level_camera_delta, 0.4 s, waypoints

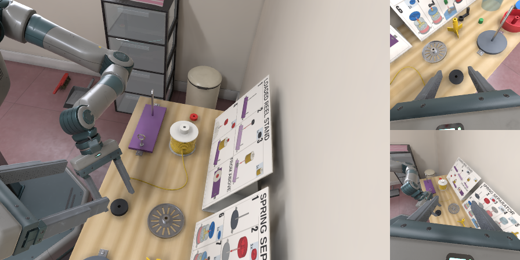R -151 447 270, 52 57 64, 78 0 -63, 100. L -150 805 452, 41 80 -43, -72 0 -69, 80. Base. Camera 1668, 7 73 68, 99 -10 0

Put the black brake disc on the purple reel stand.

R500500500 L500545500 B500500500
